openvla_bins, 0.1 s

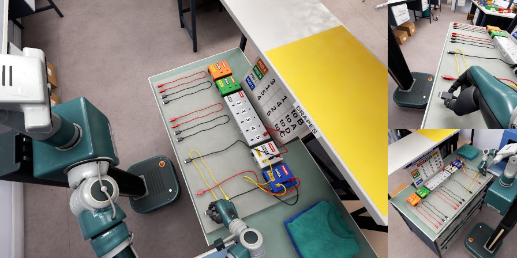R 71 341 751, -42 41 81, -14 -91 38, 6, tips 15 31 125, 16 59 126, 6 45 63, -10 42 56, -22 42 51. Base. Camera 1723, -5 -38 -92

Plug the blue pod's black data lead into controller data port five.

133 124 117 129 146 135 0 129 128 128 128 128 128 128 128 129 128 128 128 128 128 128 128 128 128
